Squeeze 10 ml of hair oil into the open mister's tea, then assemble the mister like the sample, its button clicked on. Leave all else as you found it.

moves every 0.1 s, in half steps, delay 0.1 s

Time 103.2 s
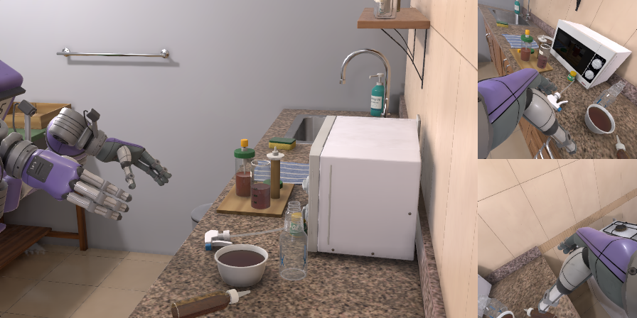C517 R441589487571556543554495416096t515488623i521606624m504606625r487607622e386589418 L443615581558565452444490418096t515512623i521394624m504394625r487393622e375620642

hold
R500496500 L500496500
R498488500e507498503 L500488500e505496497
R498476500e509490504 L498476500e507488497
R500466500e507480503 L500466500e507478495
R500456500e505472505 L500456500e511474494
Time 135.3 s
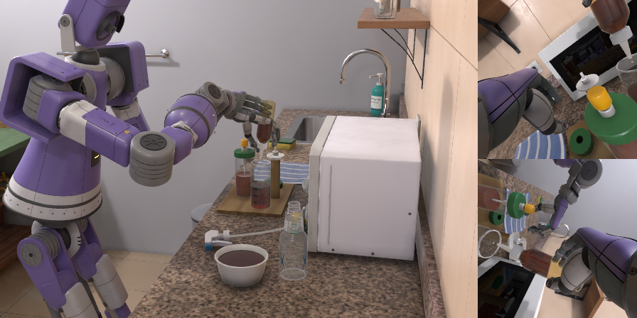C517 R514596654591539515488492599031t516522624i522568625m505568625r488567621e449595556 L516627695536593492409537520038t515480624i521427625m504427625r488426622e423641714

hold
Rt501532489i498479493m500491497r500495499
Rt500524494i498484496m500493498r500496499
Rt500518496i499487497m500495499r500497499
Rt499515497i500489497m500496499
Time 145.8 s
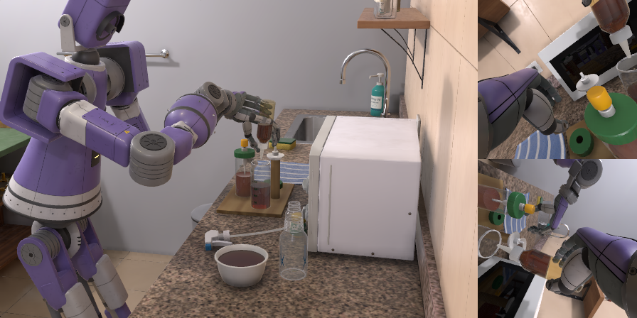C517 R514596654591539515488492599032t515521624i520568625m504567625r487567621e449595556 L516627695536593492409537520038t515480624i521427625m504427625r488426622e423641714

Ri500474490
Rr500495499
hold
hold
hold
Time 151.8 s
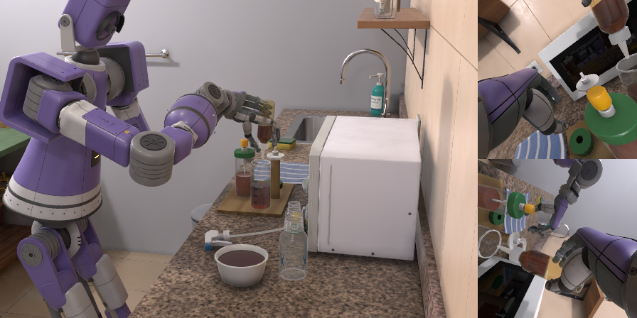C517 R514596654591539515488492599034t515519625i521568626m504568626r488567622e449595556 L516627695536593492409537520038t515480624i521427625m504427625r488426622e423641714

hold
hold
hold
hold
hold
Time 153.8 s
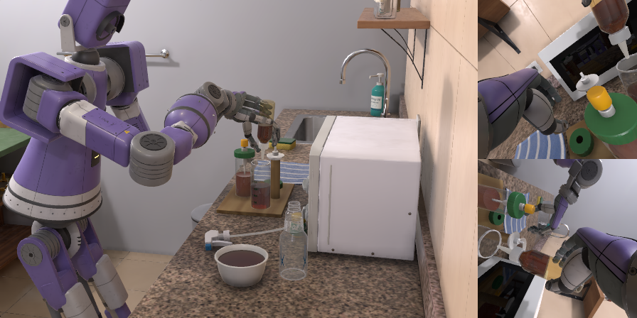C517 R514596654591539515488492599034t515519625i521568626m504568626r488567622e449595556 L516627695536593492409537520038t515480624i521427625m504427625r488426622e423641714

R519502485512510523500t501513497i500492498m500497499
R529504477518516534500t501514497
R534506472523518541500t500513498
R537506468526518544500
R537506466526520544500
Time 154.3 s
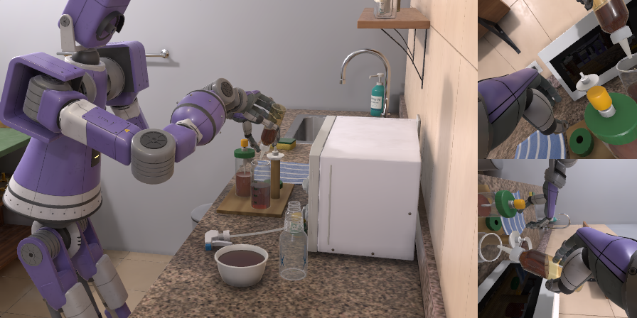C517 R520598649579560512504476597033t515519625i521568626m504568625r488567622e449594557 L516627695536593492409537520038t515480624i521427625m504427625r488426622e423641714

R533512468526520544500
R529516467528522544500
R520520469529522542500e494506497
R516524469531522541500e491510494
R510528467533524539500
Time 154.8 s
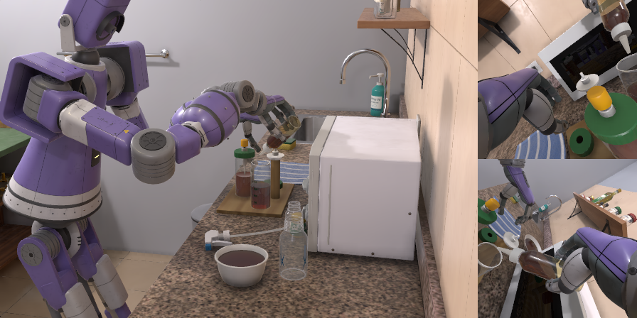C517 R527603640552583518534460585033t515519625i521568626m504568625r488567622e449594557 L516627695536593492409537520038t515480624i521427625m504427625r488426622e423641714

R506534467533524539500
R502534468534524537500
R500534469534524537500
R499534471532524537500
R499534471530522534500
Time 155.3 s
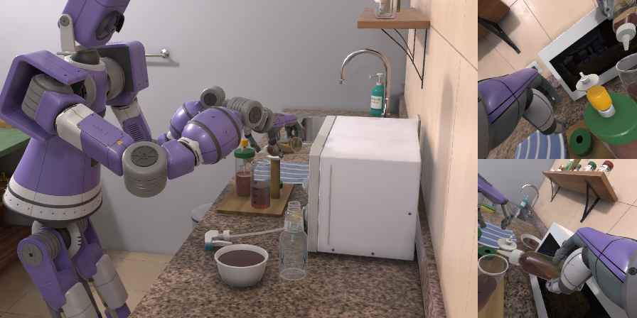C517 R527613632524589539569456557033t515519625i521568626m504568625r488567622e444602554 L516627695536593492409537520038t515480624i521427625m504427625r488426622e423641714

R501528476523518527500
R501520484517512520500
R500510492510508512500t502513498
hold
hold
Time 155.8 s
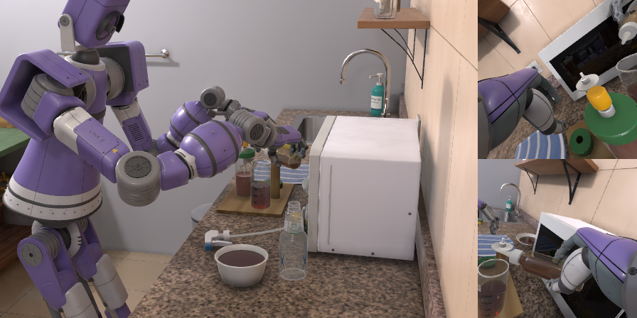C517 R526617629515586549581461544033t515520625i521568626m504568625r488567622e441606553 L516627695536593492409537520038t515480624i521427625m504427625r488426622e423641714

R500500500
R499500496
R488504477500508500500
R477510453502518500500
R463516428502528502500
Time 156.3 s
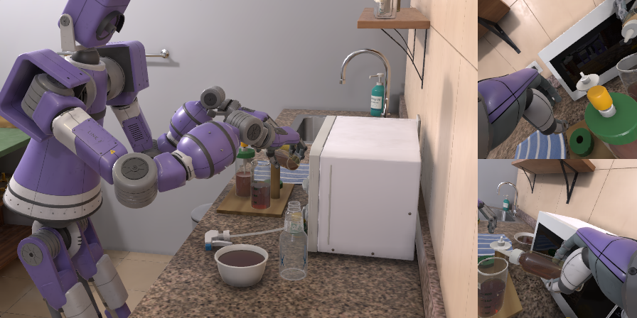C517 R525618625517586548583461540033t515520625i521568626m504568625r488567622e440606552 L516627695536593492409537520038t515480624i521427625m504427625r488426622e423641714

R456518412502534502500
R453520403502538502500
R453520405502538502500
R453520403502538502500
R453520403501538504500e419502458
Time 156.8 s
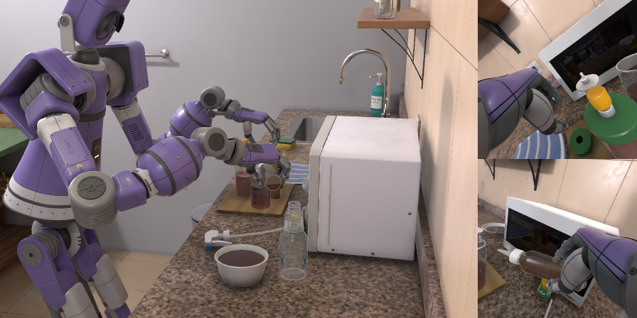C517 R514623601530586542592462511033t515520625i521568626m504568625r488567622e420612538 L516627695536593492409537520038t515480624i521427625m504427625r488426622e423641714

R453520403501538504500e420496460
R453520403502538502500
R453522403502536502500
R453520405502536502500
R453520403501538504500
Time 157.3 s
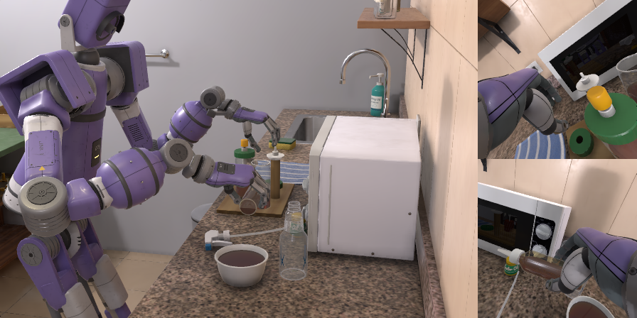C517 R502628575541586531591465478033t515520625i521568626m504568625r488567622e398611528 L516627695536593492409537520038t515480624i521427625m504427625r488426622e423641714

R453522403501540504500
R455520406502538502500
R455522404502538502500e441470487 L500498498
R455520404501538504500e447468488 L505486485503510505500
R453522403501540504500e453470491 L512472468508522512500
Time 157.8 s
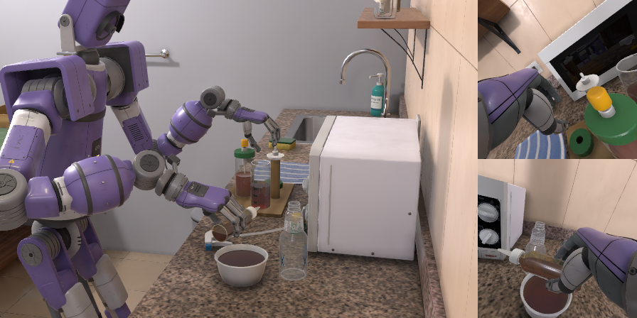C517 R490633549547587517579467448033t515520625i521568626m504568625r488567622e380605523 L516626694536593492409537521038t515480624i521427625m504427625r488426622e423641714

R455522406502540502500 L517458452511532518500
R457522404502538502500 L522446441512538523500
R456522402501538504500 L523440435514544525500
R455528406501538504500e473492503 L521444435515546525500
R465548426500530502500e481518513 L517470446514544523500e582424508
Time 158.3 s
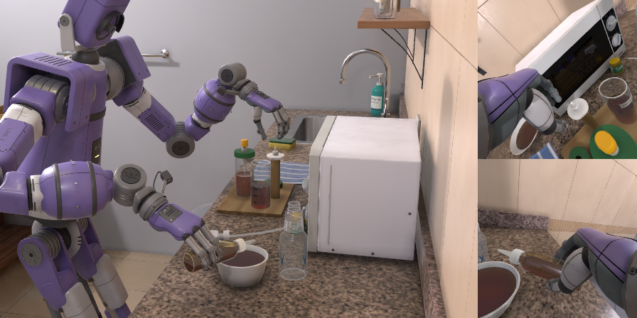C517 R479639522548588501556470423033t515520625i521568626m504568625r488567622e369599522 L520614680515599494417516553038t515480624i521427625m504427625r488426622e447628717

R475574448500522502500e488542522 L513498464512540521500e550434524
R486582475 L507524483507526516500e521466518
R495574493500504500500 L503536494502514509500
R500556500 L500528498
R500536500t503513498m501498500r499499500 L500510500500502500500
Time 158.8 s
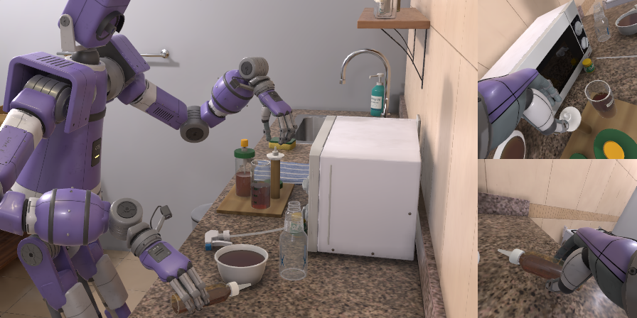C517 R474657513547588495546471416033t515520625i521568626m504568625r488567622e366608527 L522617674500600500432500573038t515480624i521427625m504427625r488426622e459615720

R500514500
hold
hold
Rt500511498i500490498m500497499r500498499
hold
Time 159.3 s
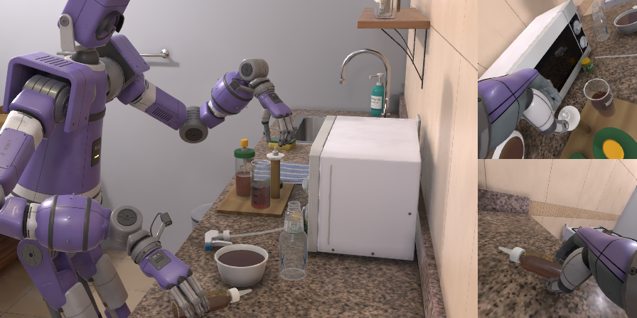C517 R474659513547588495546471416033t517520625i521569626m505568626r487566622e366611529 L522617674500600500432500574038t515480624i521427625m504427625r488426622e458616720

hold
R500500500
Rr501500500
hold
hold
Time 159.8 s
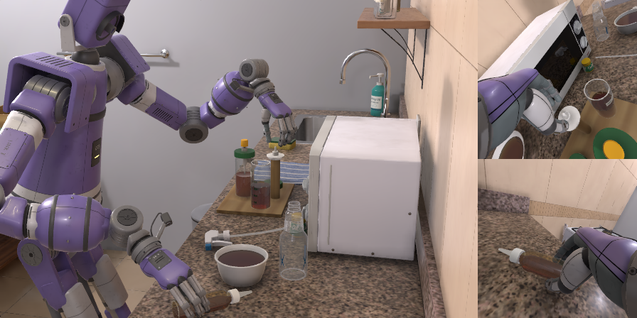C517 R474659513547588495546471416033t517520625i521569626m505568626r487566621e366611529 L522617674500600500432500574038t515480624i521427625m504427625r488426622e458616720

R500500500
hold
hold
hold
R500504500t499508499i499493499m500498500 L500512500t500496500i500503500m500503500r500504500
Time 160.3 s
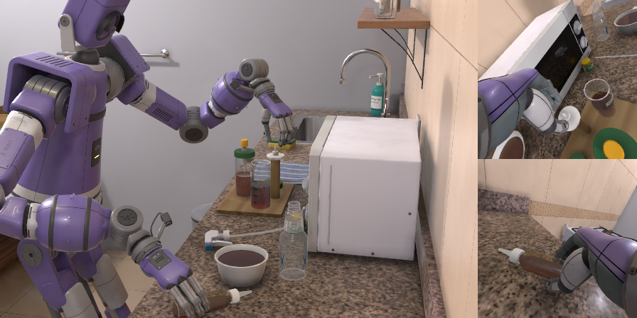C517 R474659513547588495546471416033t517520625i521569626m505568626r487566621e366611529 L522617674500600500432500574038t515480624i521427625m504427625r488426622e458616720

R500506500t500502500i500498500m500499500 L500522500t500494500i500505500m500504500r500505500
Rt500499500i500501500m500501500r500501500 L500526500t500494500m500504500r500505500
Rt500498500m500501500r500502500 L500524498t500495500i500505500m500504500r500505500
Rt500497500i500501499m500502499r500503500 L502522498t500496500i500505500m500504500r500505500
R500502500t500496500i500502499m500502499r500503500 L502520500t500496500i500505500m500504500r500505500
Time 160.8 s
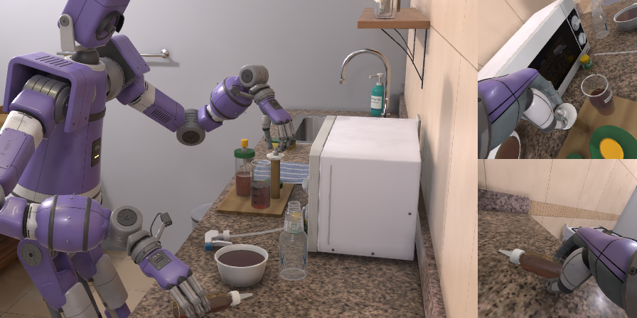C517 R474660513547588495546471416036t517520624i521571626m505570626r487568621e366611529 L522622673500600500432500574026t515473624i521433625m504432625r488433622e456618720

R500478502t499492500i500507499m500508499r500508500 L500518500t500496500i500505500m500504500r500505500
R500446502500500498500t498485500i500514499m500513500r500513500 L500512500t500496500i500505500m500504500r500505500
R502416502507496493500t498484500i500516500m500516500r500517500 L500506500t500496500i500505500m500504500r500505500
R502406513514494489500t499484500i500516500m500517500r500517500e486430469 Lt500495500i500505500m500504500r500505500
R511426549517492485500t500488500i500513500m500515500r500516500e489460484 Lt500494500i500501500m500504501r500505500
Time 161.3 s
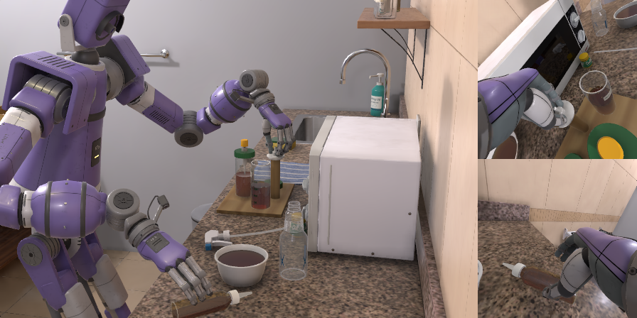C517 R474647513550587499546473416067t515504625i522587625m505585625r487584622e365605526 L522625674500600500432500574015t515469625i521440626m504438625r488441622e455619721

R518462585519492485500t500494500e499510504 Lt500499499m500504500r500505500
R521484602519492485500t500499500e506546520 Lt500500499m500505500r500505500
R522498610517492485500e513562529 Lt500494499i500504499m500501499r500502500
R523500610517492485500r500501500e517568536 Lt501487497i500507498m500502499
R523502612517492485500e520572543 L500502500t501480494i499510497m500503498
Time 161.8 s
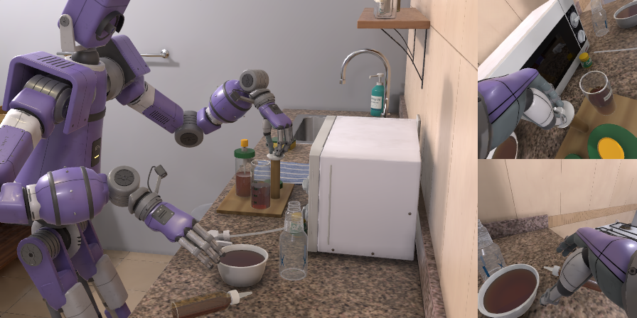C517 R479639538560578516549480415086t515496625i522598625m505597625r487597622e365607527 L522625673500600500432500574012t515468625i521440626m504442626r488447622e455619720

R522502610517492485500e521570547 L500480500t502479493i499511496m500505498
R522504610517492485500e522570553 L500452500t502481493
R522502608517492485500e523566559 L500420500t502484495
R522504608517492485500 L500402500t501487496i499509497m501504498e542436512
R522502610517492485500 L500392500e543412533
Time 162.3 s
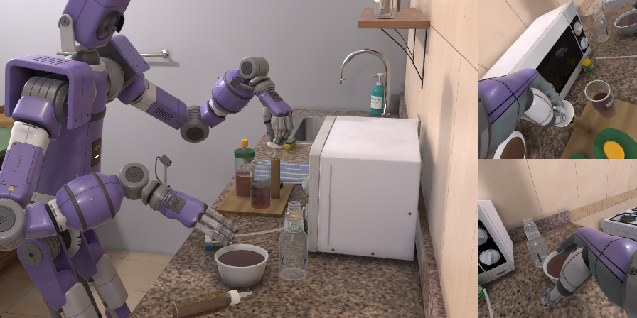C517 R485639568568565532552487416086t515496625i522598625m505597625r487598622e371626541 L522613673500600500432500574010t515465624i521440626m504441626r488447622e459615720

R522502610517492487500 L498394498i499510497e536404537
R521504612519492487500 L489406482498496500500e530414526
R522504608519492485500 L477428461498492500500t502485496m500505498e522434510
R520504608517492485500 L461466437500488500500t502485495e517462495
R522502610517492485500 L454492424500484500500e516488481
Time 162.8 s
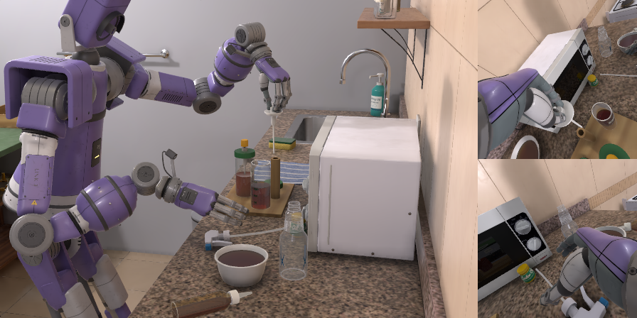C517 R491639598573550546557493418086t515496625i522598625m505597625r487598622e377641561 L519589668500600500430500571010t515466625i521440626m504441625r488447622e468593726

R521506612517492485500 L459508429500486502500t502484495i500511496e512496480
R523504610517492485500 L469508447498490502500t502482494i500513496m500506498e511490488
R522502610517492485500e527512560 L483502474e504490499
R521506612517492487500e542506535 L493504493
R522508606517492487500e548502526 Lt502485495i498511496m501505498
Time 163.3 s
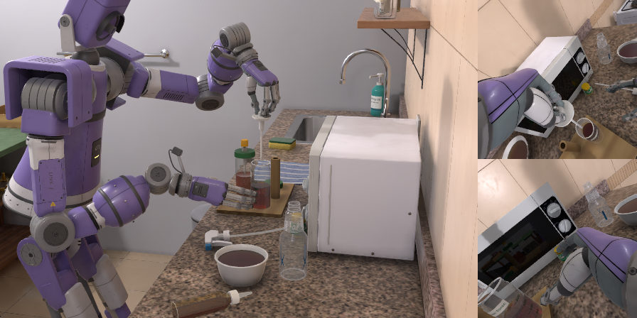C517 R496639628575532558562497421086t515496625i522598625m505597625r487598622e382647582 L511590654500600500423500564009t515465625i522440626m504441626r488447622e471590723

R520518598516492489500e533502539 L502502500500500500500t501487496i498509496m501504498
R513536561510494492500e509502536
R504542523e494500519
R500534502
hold
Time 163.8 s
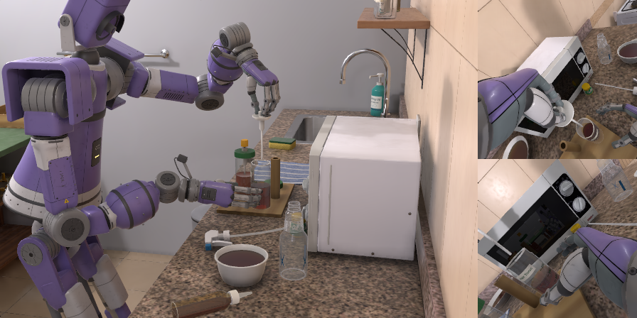C517 R500646645574521564565499424086t515496625i522598625m505597625r487598622e388647591 L511590655500600500423500564010t515465625i521440626m504441625r488447622e471590723

hold
L500500500
R502502502t500502500i499497500m499497500r500497500 L500504500
R514508513t500504500i499494500m499495500r500495500 L500526500
R528516524t500504500r500495500 L498550502
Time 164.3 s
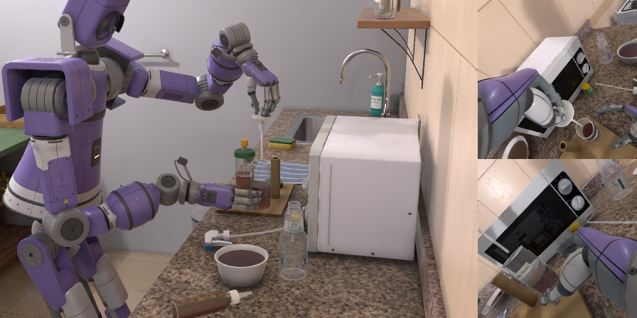C517 R500647645574521564565500424083t515497625i521596625m504596625r487596622e388647591 L511591654500600500423500564010t515465625i521440626m504441625r488447622e471590723

R535516529t500504500i500495500m500495500r500495500 L497558504
R531512528t500504500i500495500m500495500r500495500e540496516 L500556502
R528506524t500504500i500495500m500495500r500495500e545494500 L500554502
R526502521t500504500i500495500m500495500r500495500e540494504 L498552500
R523500519t500504500i500495500m500495500r500495500e531494508 L500546500
